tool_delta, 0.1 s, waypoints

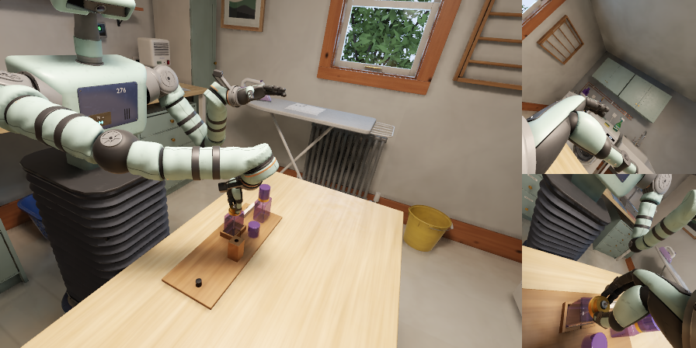R -31 419 597, 0 100 -1, -37 1 93, 22, tips 13 20 104, 20 55 105, 6 55 106. L 32 143 757, 41 -7 -91, -89 19 -42, 81, tips 13 10 103, 18 -89 104, 3 -89 105. Camera 518, 4 46 89, 100 -10 0

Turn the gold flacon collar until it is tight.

R501500502500501568485t502517496i499493498m499490496 L500501501500500500500
